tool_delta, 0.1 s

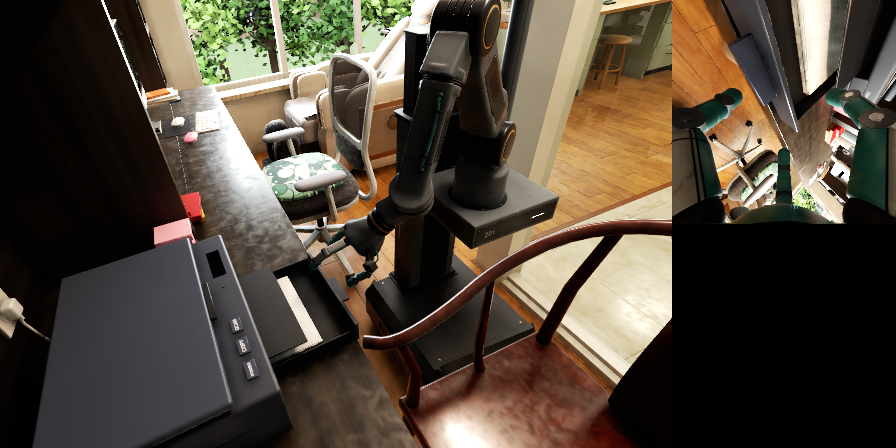R -54 588 627, -67 74 6, -66 -63 41, 103, tips 0 -60 147, 52 30 147, -52 30 147. Camera 664, -5 60 80, 100 8 0

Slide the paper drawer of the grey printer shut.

R518509511487507499501t500500500i500500500m500500500
